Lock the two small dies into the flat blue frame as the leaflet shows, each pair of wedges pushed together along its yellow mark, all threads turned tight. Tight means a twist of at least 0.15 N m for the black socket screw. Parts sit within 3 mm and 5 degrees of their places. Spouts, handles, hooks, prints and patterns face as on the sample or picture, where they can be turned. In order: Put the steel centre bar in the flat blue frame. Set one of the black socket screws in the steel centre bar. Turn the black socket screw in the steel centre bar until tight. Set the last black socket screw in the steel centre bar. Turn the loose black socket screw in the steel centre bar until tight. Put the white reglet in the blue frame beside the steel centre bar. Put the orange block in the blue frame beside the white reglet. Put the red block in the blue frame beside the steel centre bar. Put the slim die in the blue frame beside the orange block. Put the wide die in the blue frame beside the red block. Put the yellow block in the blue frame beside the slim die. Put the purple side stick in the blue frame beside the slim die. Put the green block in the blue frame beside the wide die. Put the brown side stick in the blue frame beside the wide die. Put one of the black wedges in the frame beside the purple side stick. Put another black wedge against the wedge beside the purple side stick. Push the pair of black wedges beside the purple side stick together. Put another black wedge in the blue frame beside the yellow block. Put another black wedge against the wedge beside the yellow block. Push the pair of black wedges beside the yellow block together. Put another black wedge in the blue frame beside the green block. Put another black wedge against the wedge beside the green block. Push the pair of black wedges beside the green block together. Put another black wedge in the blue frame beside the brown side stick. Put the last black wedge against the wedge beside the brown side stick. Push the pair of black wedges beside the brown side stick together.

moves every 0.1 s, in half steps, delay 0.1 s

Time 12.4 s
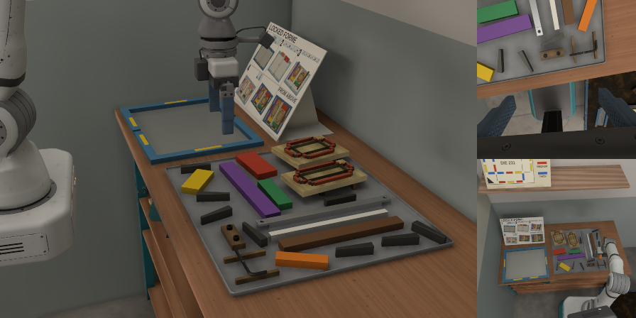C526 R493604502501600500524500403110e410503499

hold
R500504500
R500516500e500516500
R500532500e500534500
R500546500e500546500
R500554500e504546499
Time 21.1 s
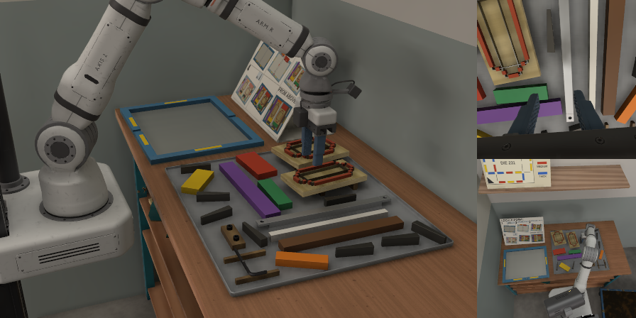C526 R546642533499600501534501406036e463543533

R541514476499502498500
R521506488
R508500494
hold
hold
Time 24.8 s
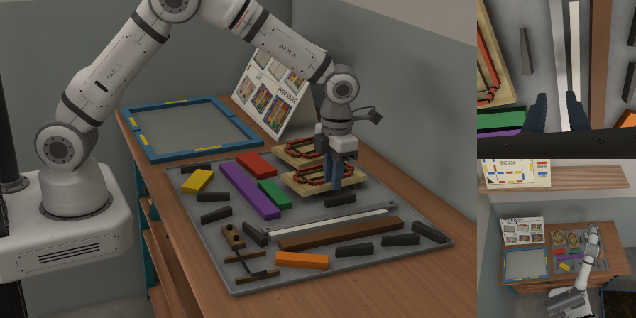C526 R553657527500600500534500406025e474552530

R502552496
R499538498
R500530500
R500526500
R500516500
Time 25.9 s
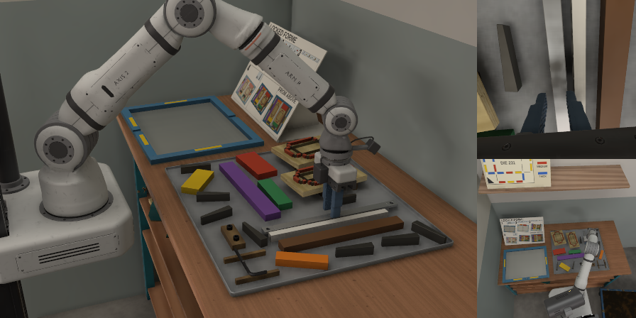C526 R554670527500600500534500406025e479556530

R500506497
R502504496
R501500494
R501500494
R501502494
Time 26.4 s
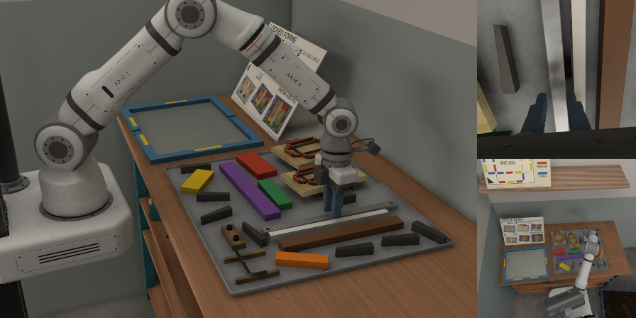C526 R554671526500600500535500406025e479557529

R500506497
R502508499
R500510500
R500510500
R500510500
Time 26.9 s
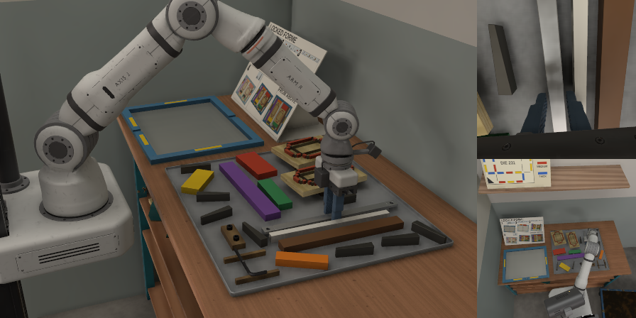C526 R554673525500600500534500406025e480558529

R500506500
hold
hold
R500500500500500500485
hold
hold
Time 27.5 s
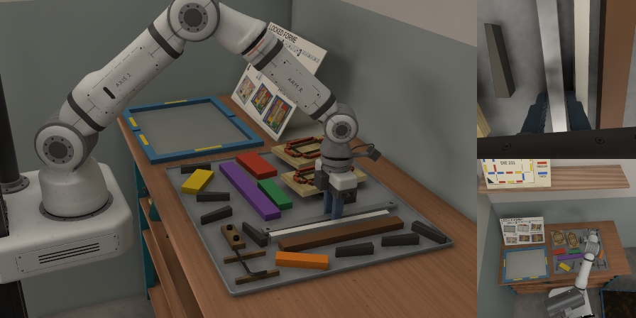C526 R554674525500600500534500406025e481558529

hold
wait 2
R500496500
R500476500
R500448500
R500412503
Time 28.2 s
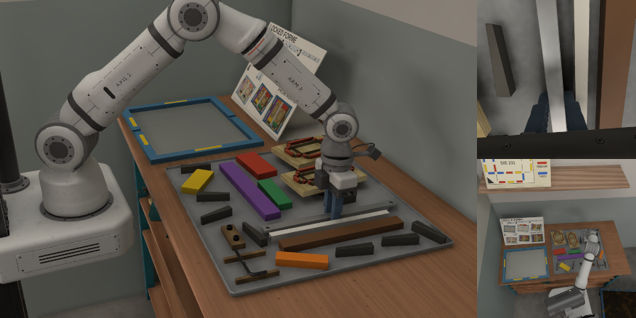C526 R554670525500600500534500406020e479557529

R491394511
R473410541
R450442572500498500500
R437470594
R433480596
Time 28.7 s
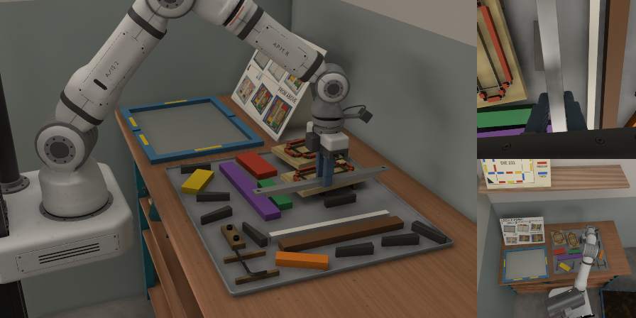C526 R546653538500600500535500406020e467546535

R433484596
R433486596
R434484598
R434484598
R432484597
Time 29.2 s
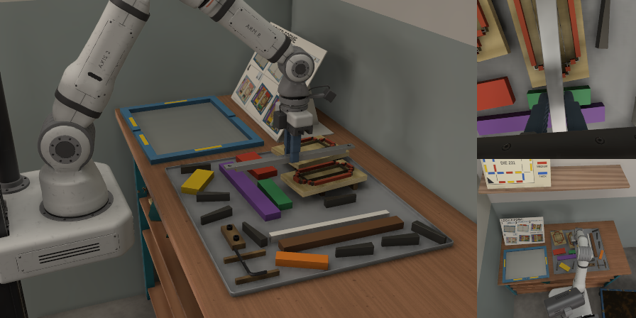C526 R531651560500600500535500406020e457540543

R432486597
R433484596500498500500
R434484598
R434484598
R434484598
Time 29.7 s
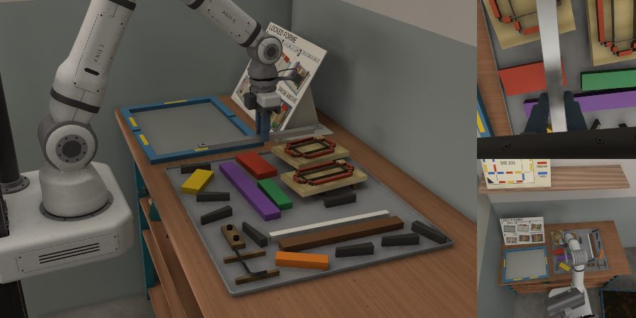C526 R513648587500600500536500407020e445536552

R434484598
R434484598
R434486598
R436486597
R434486598
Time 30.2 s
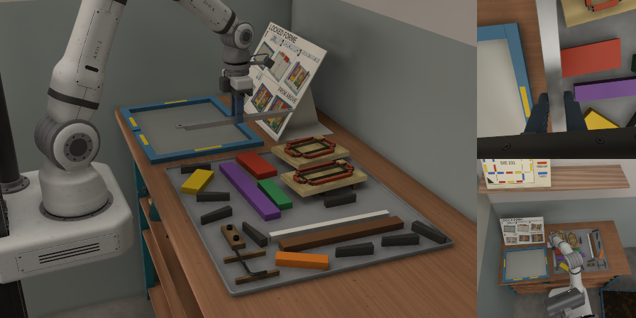C526 R497645611500600500536500407020e438535560

R434484598500498500500
R434484598
R434484598
R436486599
R434486598
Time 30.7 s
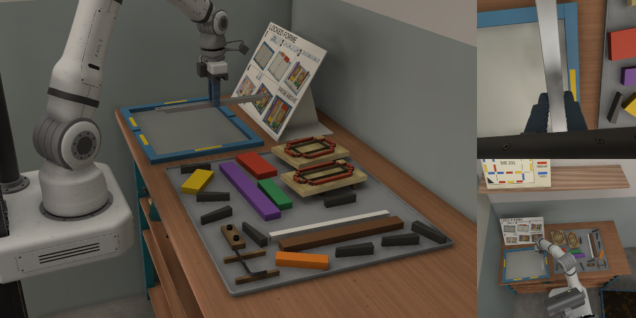C526 R480642636500600499536499407020e434537570

R436484599
R434484598
R436486597
R440488589
R453488572
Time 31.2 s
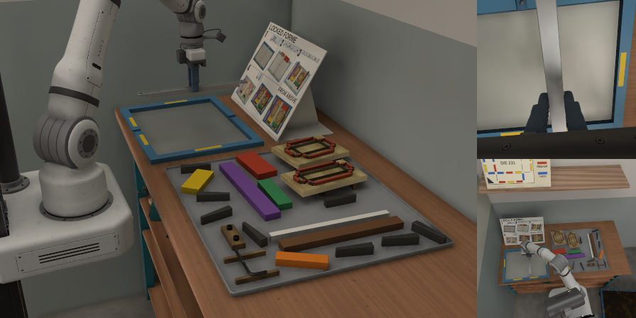C526 R464640660500600499536500407020e430542583

R465488551
R481492525
hold
hold
R502494499
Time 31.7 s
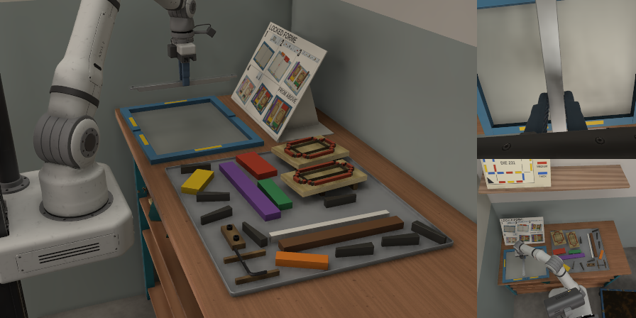C526 R460639667500600500537500407020e428545587

hold
R500506500
R500528500
R500552500
R498570501
R497578500
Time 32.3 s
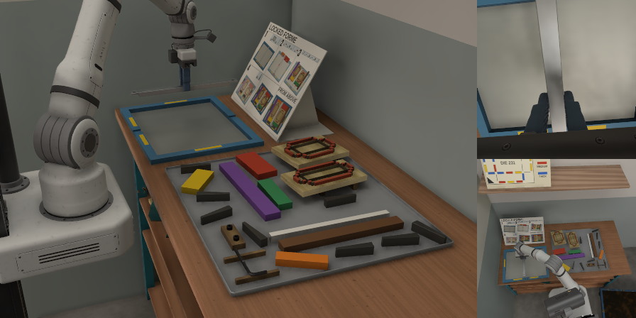C526 R460647667500600500536500407020e430547590

R497582500
R500576500
R500564500
R498546501
R497532500
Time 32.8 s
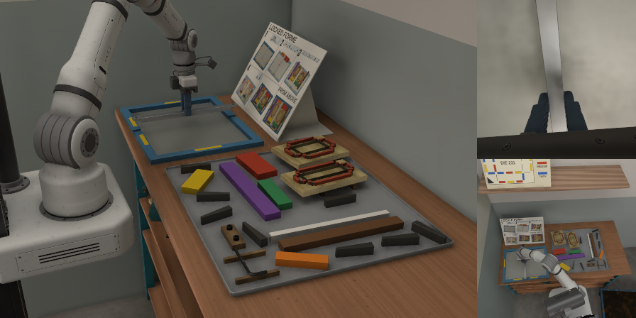C526 R460665667500600500537500407020e432553597

R499516498
hold
hold
R500494500
hold
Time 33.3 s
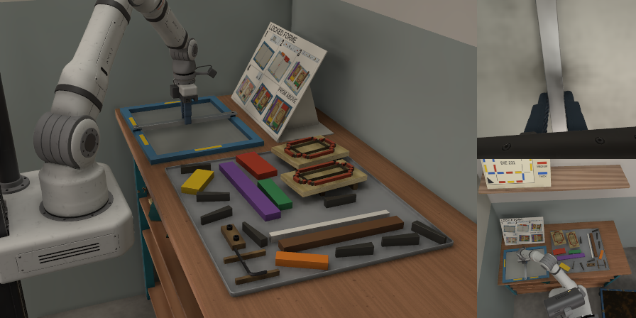C526 R459671667500600500537500407020e433555599

hold
R499498498
R499504498
R499506498
R500502497
R501496494
R501494492
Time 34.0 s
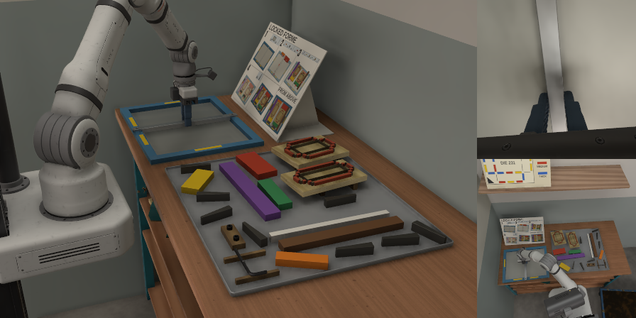C526 R459672667500600500537500407020e433556599

hold
R500496500
R498498504
R497498507
hold
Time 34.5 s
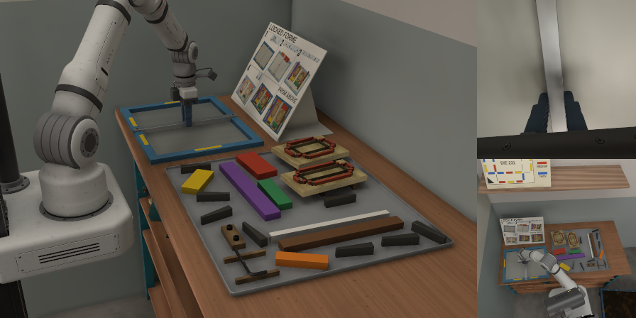C526 R460673667500600500537500407020e433556600

R500496503
R500498500
R500500500
R500500500
hold
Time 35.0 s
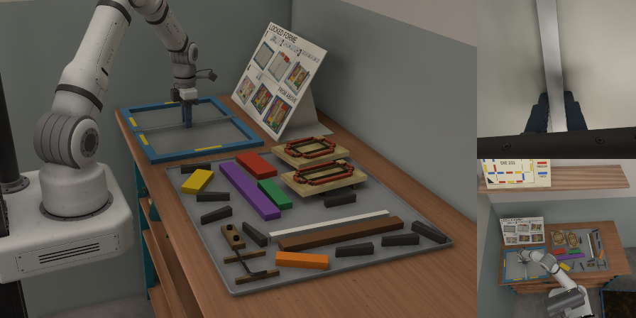C526 R460674667500600500537500407020e434556600

hold
hold
R499500498500500500510
R499500498500500500504
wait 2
R500500500
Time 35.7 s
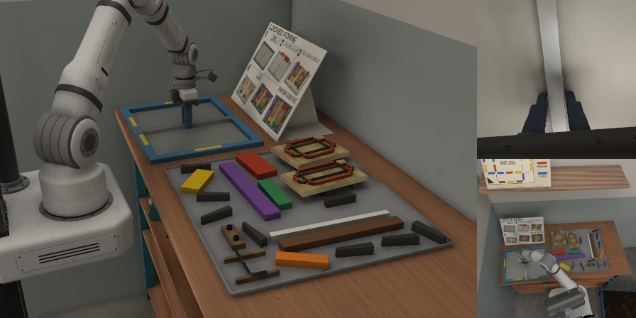C526 R460674667500600500537500407024e434556600

R500498500
R500486500
R500462500
R501440492500498500500
R506424471500494500500
R514430444500492500500
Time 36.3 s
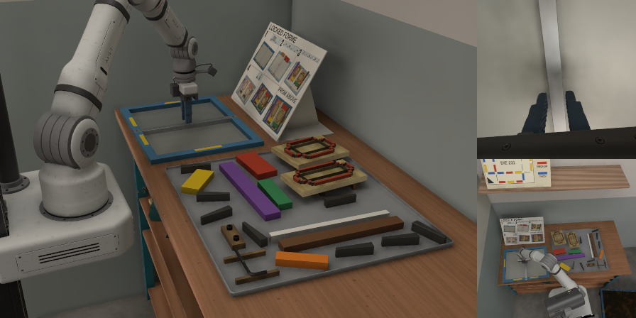C526 R460666666500600500538500407024e432551594

R520454415500492500500
R525480397500494500500
R529492389500494500500
R528494387500494500500
R528496387498492501500
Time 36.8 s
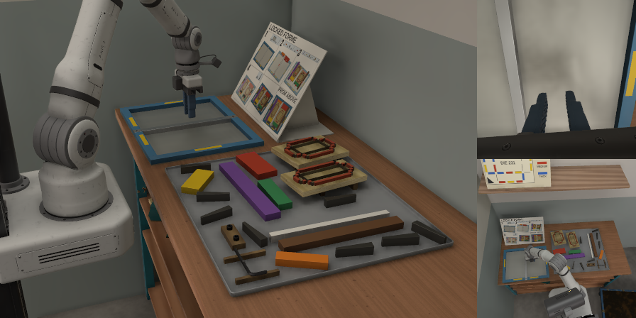C526 R465657646500600501543501410024e432541580

R528498387498492501500
R528498387499494498500
R526496388499494498500
R526496388499494498500
R529496389498492501500
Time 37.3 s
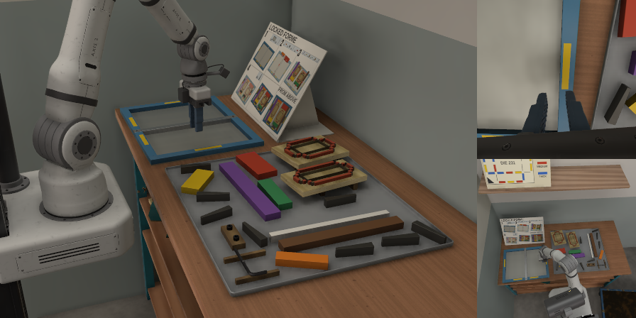C526 R472657614500600501549501413024e430533560

R529496389498492501500
R528496387500494500500
R528496387499494498500
R528496387499494498500
R527496390497492500500
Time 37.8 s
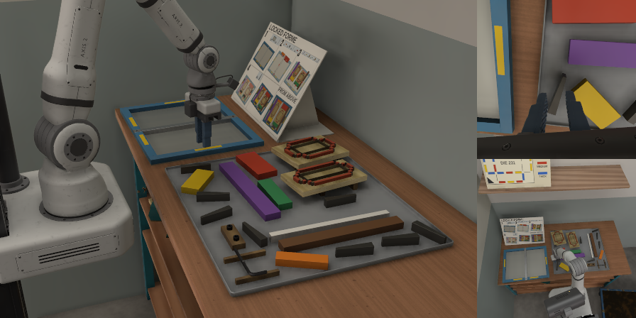C526 R479656586500600501554501416024e428529547

R529498389498492501500
R529498389498494501500
R531496388500494500500
R529496389499494498500
R528496387497492500500
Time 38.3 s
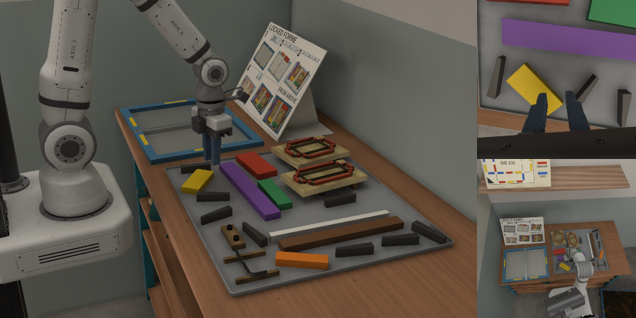C526 R486655558500600501559501419024e426528538

R531498388497492500500
R531496388497494500500
R531498388500494500500
R531498388500494500500
R532498386499494498500
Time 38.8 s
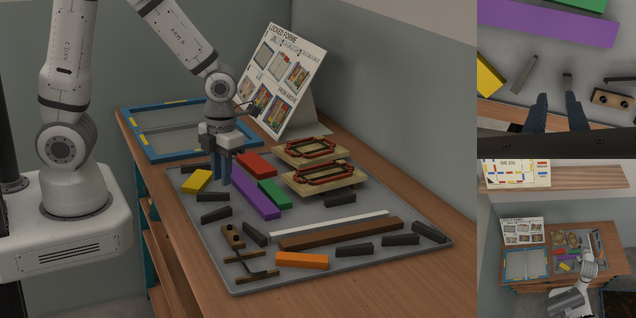C526 R493655530500600501564501423024e430529531

R531500388497494500500
R529506392497494500500
R526516408498494501500
R518526436498494501500
R510526466497494500500
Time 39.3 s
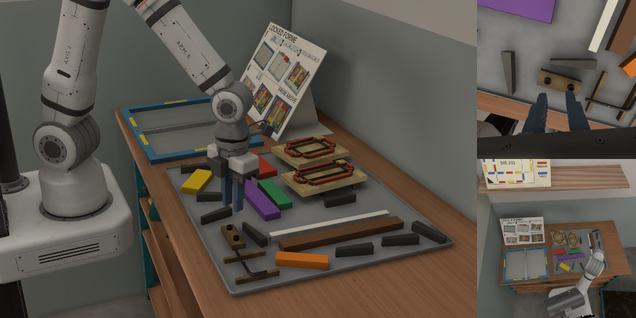C526 R499656506500600501567501426024e436531524

R505516487499496498500
hold
hold
hold
R502518499
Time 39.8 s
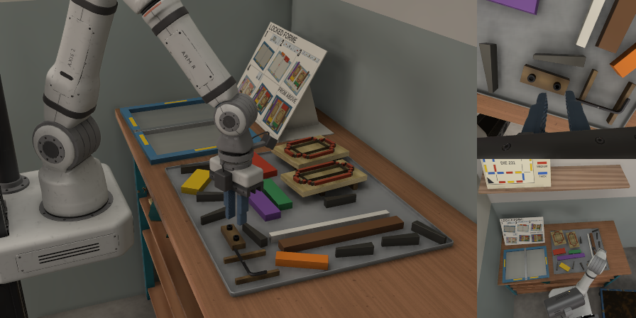C526 R500659502500600500569500428024e440533522

R502534499
R502542499
R500538500
R499532498
R499526498
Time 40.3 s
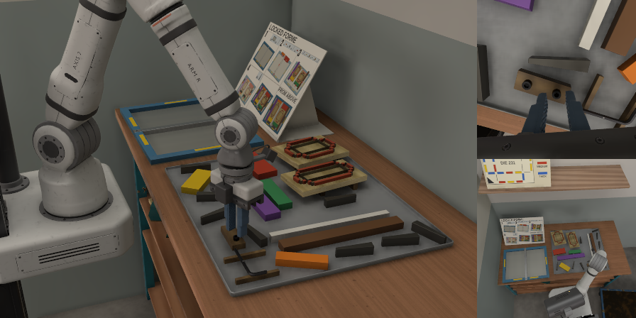C526 R500668501500600500569500428024e446535520

R500516500
hold
hold
hold
R500498500500500500476
hold
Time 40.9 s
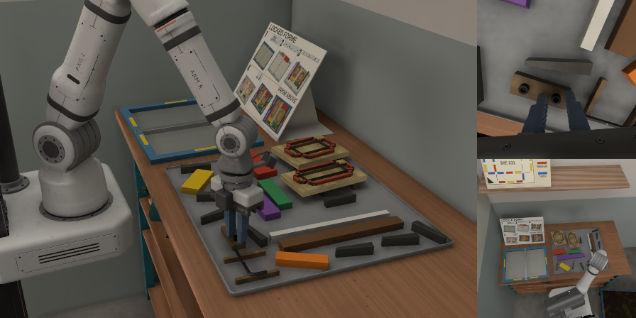C526 R500670501500600500569500428024e449536519

hold
hold
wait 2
R500486500
R500462500500496500500
R496438505500488500500
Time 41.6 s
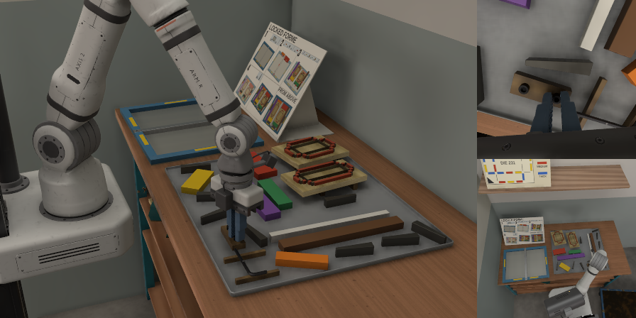C526 R500670501500600500569500428010e448536519

R492428516500476500500
R481438538500468500500
R465458569500466500500
R451478593500466500500
R445492603501466502500
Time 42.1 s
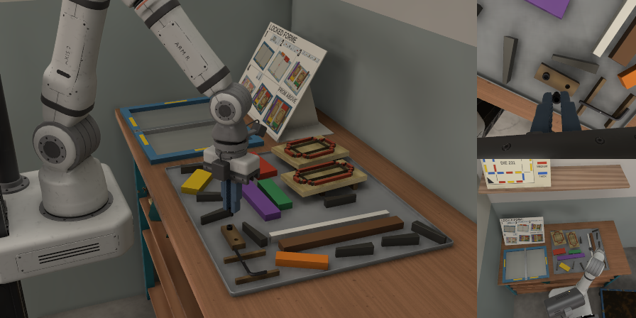C526 R495655511500600500584499445010e430529528

R445498605501468502500
R445502605501468502500
R445500605502466499500
R445500605503466500500
R445500605501466502500
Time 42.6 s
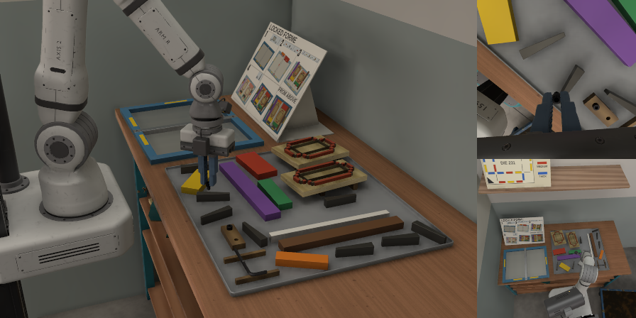C526 R482654538500600499596499472010e418527534

R445502605501466502500
R447500606503466500500
R445500605503466500500
R446500607501466502500
R446500607501466502500
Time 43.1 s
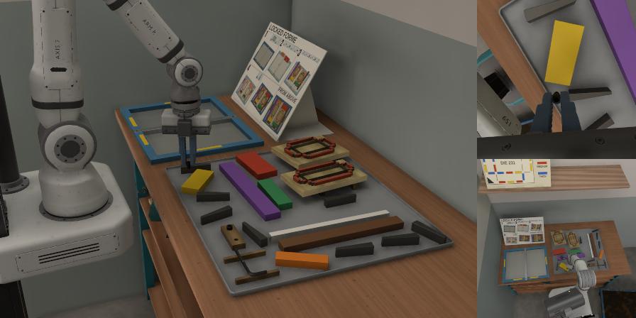C526 R468654564500600499600500501010e412527536

R447500606501466502500
R447500606503466500500
R446502607503468500500
R446502607501468502500
R447500609501466502500
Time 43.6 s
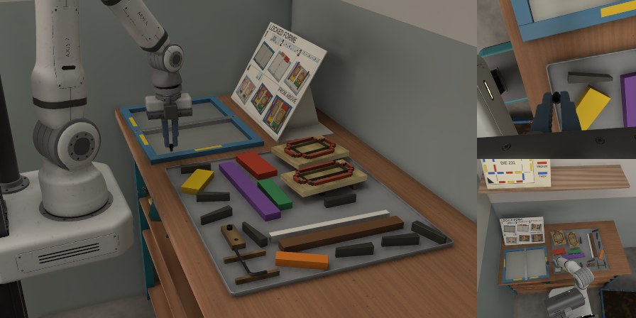C526 R455654590500600499595500530010e415527543

R447500609501466502500
R444502608501466502500
R444502608501466502500
R447502609503466500500
R447500609503466500500
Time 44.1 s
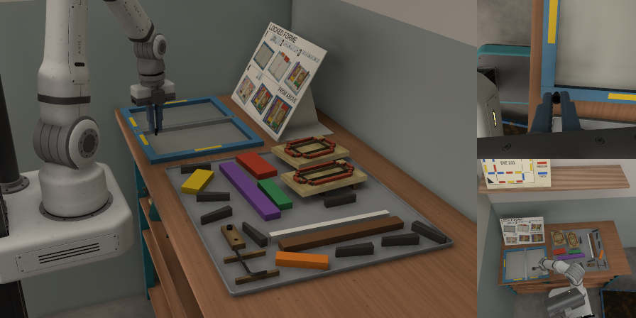C526 R441654617500600499582500557010e417530558

R446502607501468502500
R445502610501470502500
R447508606501470502500
R448516600501468502500
R459526580500468500500
